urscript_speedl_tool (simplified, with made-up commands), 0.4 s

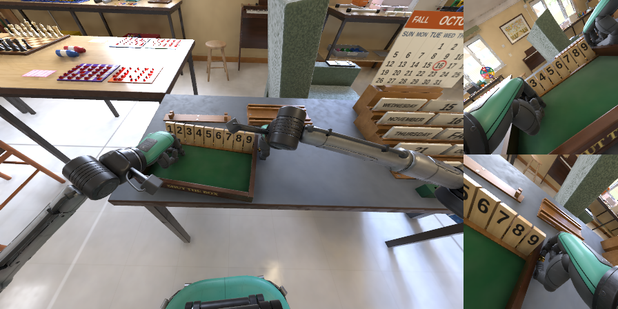R 109 379 319, 0 100 0, 17 0 99, 1, tips 18 34 106, 19 56 108, 6 45 63, -11 43 56, -22 42 51. L -144 367 297, 25 89 38, -29 44 -85, 0, tips 21 -44 80, 17 -52 126, 6 -43 74, -10 -40 66, -22 -39 60. Base. Head -5 33. Camera 386, 2 77 63, 100 -3 0

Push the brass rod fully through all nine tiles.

right: speedl(in_tool([0.017, -0.001, 0.001, 0.00, 0.00, 0.00]), a=5)
right: rq_move(255)
right: set_thumb([0.000, 0.000, 0.000])
right: set_index([0.000, 0.000, 0.000])
right: set_middle([0.000, 0.000, 0.000])
right: set_ring([0.000, 0.000, 0.000])
right: set_little([0.000, 0.000, 0.000])
left: speedl(in_tool([0.000, 0.000, 0.000, 0.00, 0.00, 0.00]), a=5)
left: rq_move(255)
left: set_thumb([0.000, 0.000, 0.000])
left: set_index([0.003, 0.004, -0.003])
left: set_middle([0.000, 0.000, 0.000])
left: set_ring([0.000, 0.000, 0.000])
left: set_little([0.000, 0.000, 0.000])
set_base([0.000, 0.000, 0.000])
set_head([0.00, 0.00])
